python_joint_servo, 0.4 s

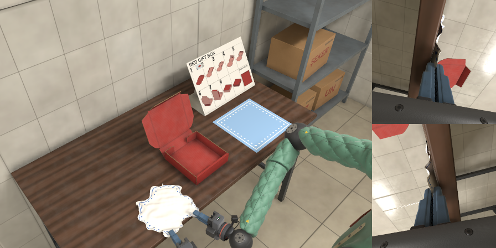R joints 62 21 -114 113 -34 -94 19, 650 85 11, 99 14 -7, -8 0 -100, 2. L joints 56 58 -107 122 -52 -67 27, 655 215 9, 98 -21 -7, 7 0 100, 2. Torso joints 709. Base. Camera 128 654 1214, 53 -52 -68, -70 -71 0
right.servo_j([1.079, 0.374, -1.981, 1.969, -0.592, -1.643, 0.326])
right.gripper.move(0.002)
left.servo_j([0.971, 1.005, -1.873, 2.128, -0.902, -1.164, 0.475])
left.gripper.move(0.002)
torso.move(0.709)
base.move(0.000, 0.000, 0.000)

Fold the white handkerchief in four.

right.servo_j([1.096, 0.402, -1.898, 2.028, -0.383, -1.576, 0.282])
right.gripper.move(0.005)
left.servo_j([1.044, 1.034, -1.856, 2.194, -0.626, -1.076, 0.363])
left.gripper.move(0.004)
